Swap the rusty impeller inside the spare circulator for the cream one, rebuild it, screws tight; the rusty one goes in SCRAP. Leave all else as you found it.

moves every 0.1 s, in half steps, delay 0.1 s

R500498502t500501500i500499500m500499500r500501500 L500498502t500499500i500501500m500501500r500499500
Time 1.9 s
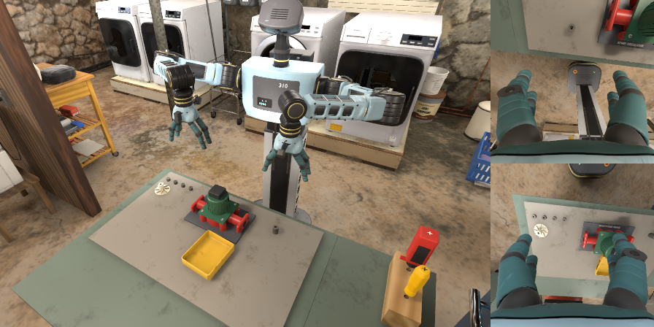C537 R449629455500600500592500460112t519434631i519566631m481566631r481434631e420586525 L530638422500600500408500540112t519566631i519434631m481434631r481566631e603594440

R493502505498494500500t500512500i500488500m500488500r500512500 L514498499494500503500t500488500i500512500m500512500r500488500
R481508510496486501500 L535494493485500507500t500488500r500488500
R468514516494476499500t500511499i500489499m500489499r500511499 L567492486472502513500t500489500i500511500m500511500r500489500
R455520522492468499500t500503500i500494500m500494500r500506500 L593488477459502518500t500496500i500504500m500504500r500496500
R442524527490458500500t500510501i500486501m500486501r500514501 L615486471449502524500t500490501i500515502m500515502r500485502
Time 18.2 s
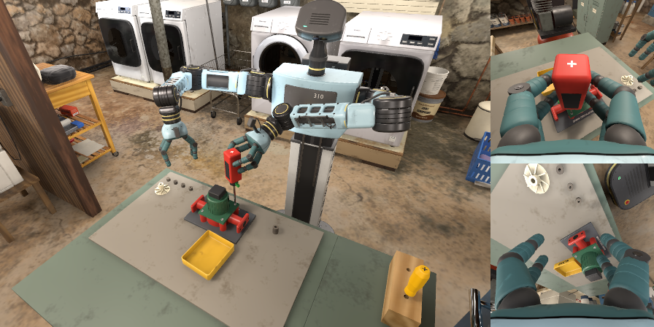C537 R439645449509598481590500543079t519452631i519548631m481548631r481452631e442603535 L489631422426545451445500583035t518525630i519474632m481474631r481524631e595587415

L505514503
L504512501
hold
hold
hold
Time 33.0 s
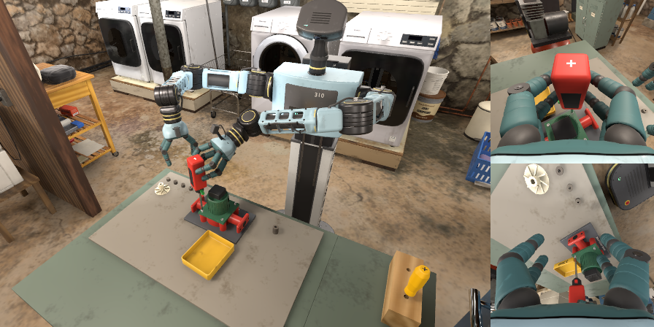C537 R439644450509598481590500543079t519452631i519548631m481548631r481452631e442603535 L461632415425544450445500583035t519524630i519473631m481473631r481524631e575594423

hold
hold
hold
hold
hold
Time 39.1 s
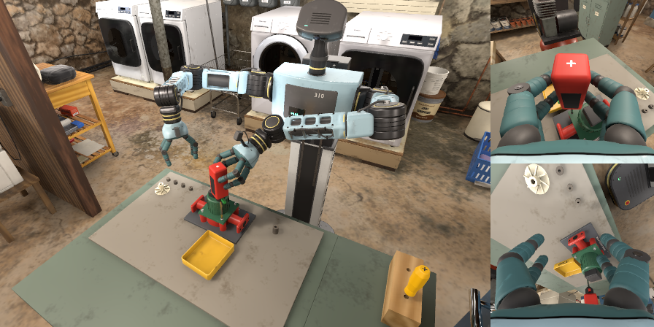C537 R439645450509598481590500543079t519452631i519548631m481548631r481452631e442603535 L479632405425544450445500583035t519524630i519473631m481473631r481524631e593592414

hold
hold
hold
hold
Rt500498500i500502500m500502500r500498500 L502504500e496494503
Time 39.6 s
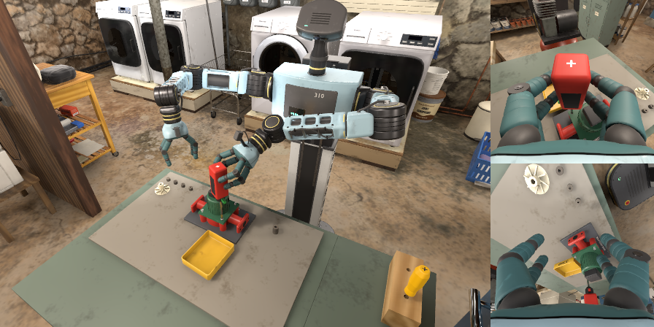C537 R439645450509598481590500543079t519452631i519548631m481548631r481452631e442603535 L479632405425544450445500583035t519524630i519473631m481473631r481524631e593592414

L502492500e497486505
L502478500
R506498499500502500500 L504464499
R524498487502514500500 L519450494
R545500469506530501500 L540450487
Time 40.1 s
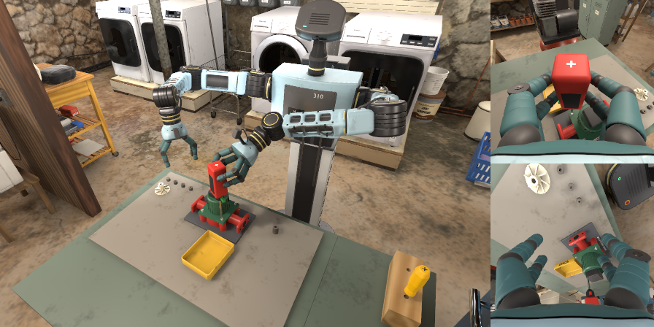C537 R439645448509598481591500541083t519450631i519549631m481549631r481451631e442603535 L479628404426545451445500583035t519524630i519473631m481473631r481524631e594588415

R569504445512550500500e501478429 L571454475498506500500
R586506425516564499500e507468405 L595462466498514500500
R598508415518574499500 L617474460500524500500
R604508412518580499500 L629484462500530500500e656498496
R606508411516582501500 L636490465500534500500e661500511
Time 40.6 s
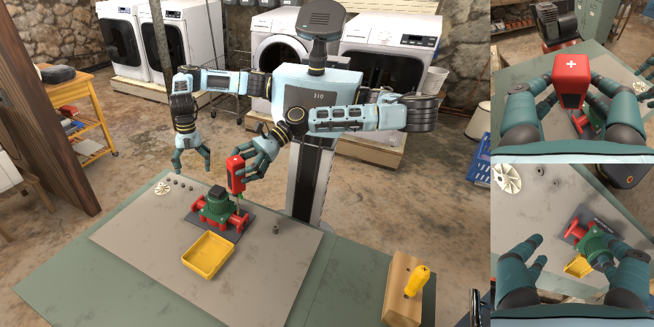C537 R456646434503599490600497497083t519450631i519549631m481549631r481451631e444597515 L497621398421545459454500589035t519524630i519473631m481473631r481524631e617586412

R602510414516580501500 L639494468500536500500e654498529
R588522427514568499500 L637494469500536500500
R569534443510554500500 L632490468500534502500e632520545
R542548464506534499500 L630488466500534502500e621562539
R521556484 L630488464500534502500e606588535
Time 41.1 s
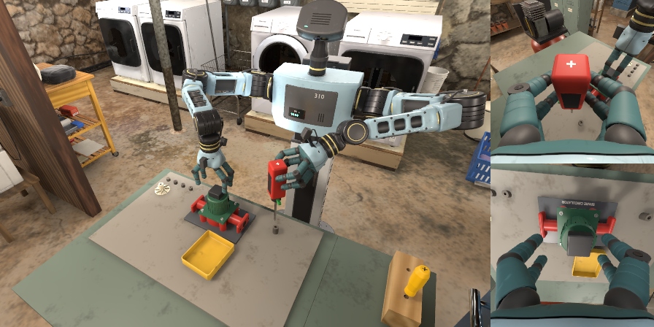C537 R472651420500600500589500455083t519450631i519549631m481549631r481451631e452595496 L523620391414546478475500597035t519524630i519473631m481473631r481524631e643586417

R508544497 L628492466498536502500e588586537
R502526502498502500500 L623492471498536502500
L605492477498530502500
L584492482500524502500
L553494490500516502500
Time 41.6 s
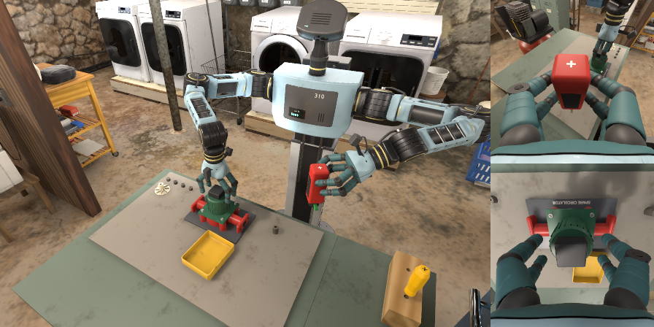C537 R474657418500600500587500451083t519450631i519549631m481549631r481451631e453597492 L547619385411545498498501600035t519524630i519473631m481473631r481524631e661601425

hold
hold
hold
hold
hold
hold
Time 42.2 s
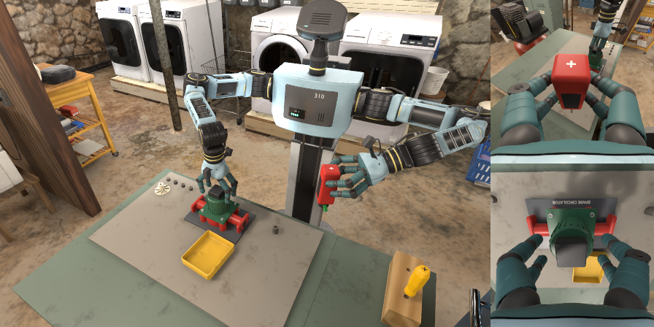C537 R474657418500600500587500451083t519450631i519549631m481549631r481451631e453597492 L552618384410544503503500600035t519524630i519473631m481473631r481524631e664603427

hold
R497500505 L497498505
hold
R497500505
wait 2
R498510502t500503500i500496500m500497500r500504500
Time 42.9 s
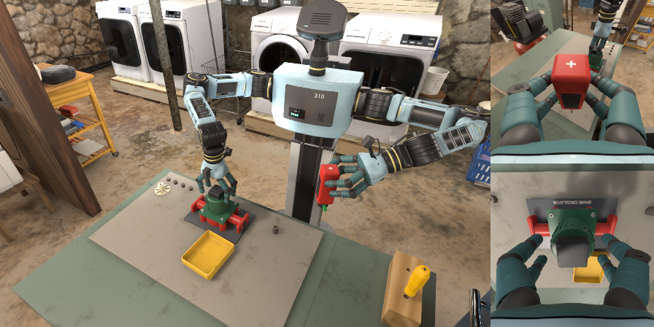C537 R473658418500600500587500451083t519450631i519549631m481549631r481451631e453597492 L552619384410544503503500600035t519524630i519473631m481473631r481524631e663603427

R498522502t500504500i500495500m500496500r500505500
R498530502t500504500i500495500m500496500r500505500
R498532502t500504500i500495500m500496500r500505500
R498524502t500504500i500495500m500496500r500505500
R500516502t500504500i500495500m500496500r500505500
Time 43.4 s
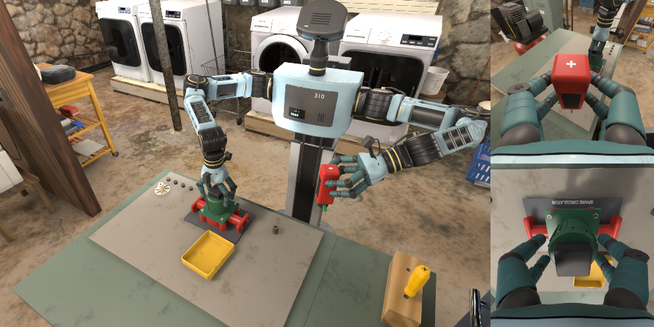C537 R473663418500600500587500451072t519455631i519544631m481545631r481456631e453599492 L552619384410544503503500600035t519524630i519473631m481473631r481524631e663603427

R501508504t500504500i500495500m500496500r500505500
Rt500504500i500495500m500496500r500505500
Rt500505500i500495500m500496500r500505500
Rt500505500i500499500m500495500r500505500
Rt500505500m500495500r500501500
